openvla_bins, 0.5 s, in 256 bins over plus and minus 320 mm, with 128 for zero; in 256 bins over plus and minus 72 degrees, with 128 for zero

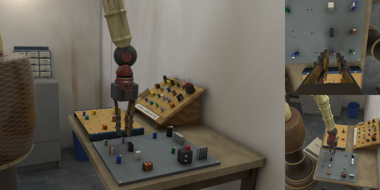R -72 131 996, -4 97 24, -91 6 -42, 23. Camera 412, 4 -97 -23

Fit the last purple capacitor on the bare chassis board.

128 129 128 128 128 128 44
